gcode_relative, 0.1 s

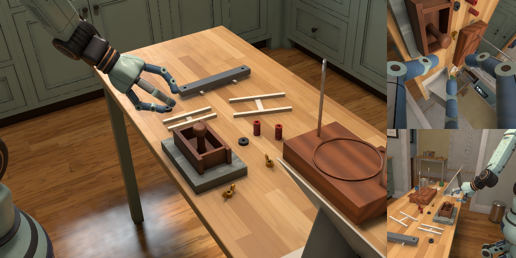R 381 178 188, 71 -27 -65, 61 -24 76, 44, tips 0 -29 146, 26 15 146, -26 15 147. Base. Camera 221 -783 779, 18 80 -57, 96 -27 -8

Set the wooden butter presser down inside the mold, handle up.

G91 G1 X-4.7 Y1.6 Z9.0 A0.0 B0.0 C0.0 S43.5
